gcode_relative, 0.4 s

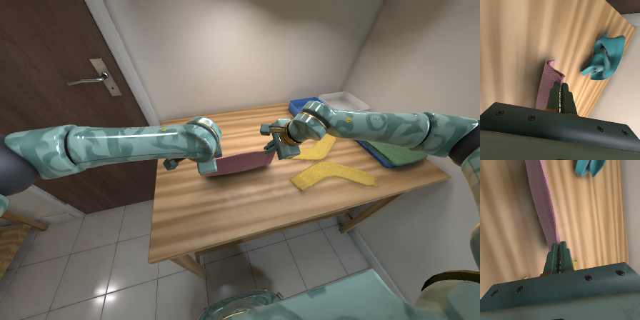R 534 -213 115, 48 23 -85, 87 0 49, 4. L 537 -3 115, 51 -1 -86, 86 1 51, 4. Base. Head -14 49. Camera 176 -19 510, 64 -16 -75, -25 -97 0

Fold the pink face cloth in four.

T1 G91 G1 X-55.3 Y0.4 Z-55.7 A0.0 B0.0 C0.0 S0.0
T2 G91 G1 X-53.9 Y0.7 Z-57.2 A0.0 B0.2 C0.0 S0.0
